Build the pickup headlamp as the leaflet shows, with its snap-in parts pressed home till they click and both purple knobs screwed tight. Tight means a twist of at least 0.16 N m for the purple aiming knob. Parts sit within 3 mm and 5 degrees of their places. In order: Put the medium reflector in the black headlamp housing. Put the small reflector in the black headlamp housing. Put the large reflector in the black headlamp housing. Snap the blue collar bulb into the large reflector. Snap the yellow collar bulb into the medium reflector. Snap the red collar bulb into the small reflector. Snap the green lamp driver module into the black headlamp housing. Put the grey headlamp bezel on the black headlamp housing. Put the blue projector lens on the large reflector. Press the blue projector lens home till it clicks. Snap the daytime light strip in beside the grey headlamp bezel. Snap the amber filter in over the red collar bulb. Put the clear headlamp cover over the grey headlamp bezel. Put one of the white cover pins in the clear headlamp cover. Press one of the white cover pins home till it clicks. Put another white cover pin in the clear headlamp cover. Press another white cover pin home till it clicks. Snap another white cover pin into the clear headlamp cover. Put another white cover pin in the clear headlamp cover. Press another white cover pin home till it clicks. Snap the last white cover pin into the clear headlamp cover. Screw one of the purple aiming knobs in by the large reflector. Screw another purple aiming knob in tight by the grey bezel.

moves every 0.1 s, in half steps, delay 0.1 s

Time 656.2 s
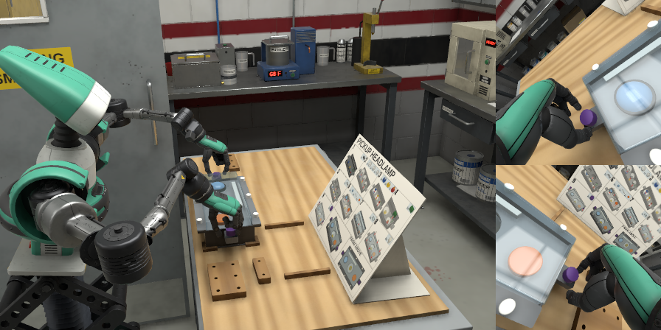C524 R488679534500600500599500516019t515523624i515571625m507543574r490541566l479539560e443634448 L468679630500600500401500486020t515477624i515428625m506456574r490460566l479461560e374636679

R491500541i501500500 L509502457i501506500
R451500512t507510500i500502500e500496498 L548502482i502512499
R443500476t505510499e475496467 L555498521t501501500i502511499
R465500454t501503500e461498455 L531496546i501503500
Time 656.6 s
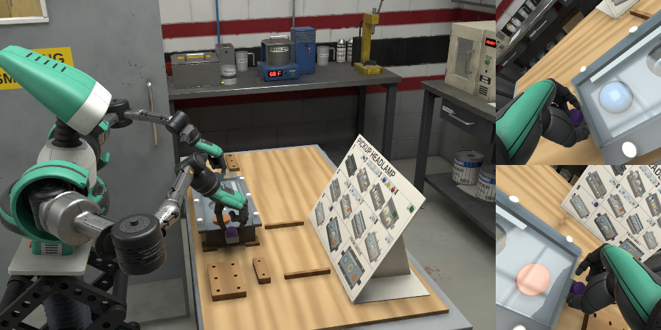C524 R485679539500600500599500516019t515523624i515570625m507543574r490541566l479539560e444634449 L472679625500600500401500486018t514476625i515429625m506456574r490460566l479461560e382638678

R507500459t500499500e471500469 L489496543i500500501
R547500486t499498500i499489499e500500500 L449498516t494492499i499498500
R555500522i500490499e527498531 L443500478t495491499
R532500548i500497500 L469502454t499497500
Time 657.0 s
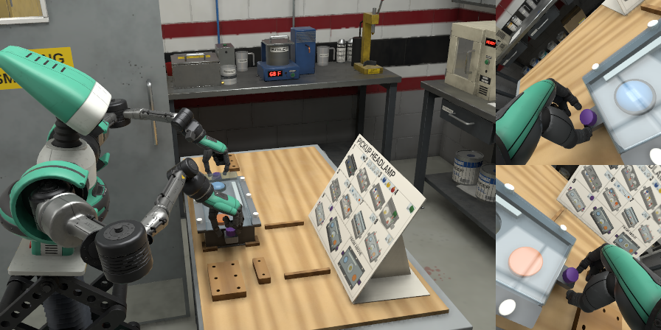C524 R488679534500600500599500516019t515523624i515571625m507543574r490541566l479539560e443634448 L468679630500600500401500486021t515477624i515427626m506456574r490460566l479461560e374637679

R491500541i500501500 L511502457t501500500i501507499
R451500512t507509500 L550502482t501501500i502513499
R445500477t505509500 L555498521i502512499
R466498452t501503500 L531496546i500503500
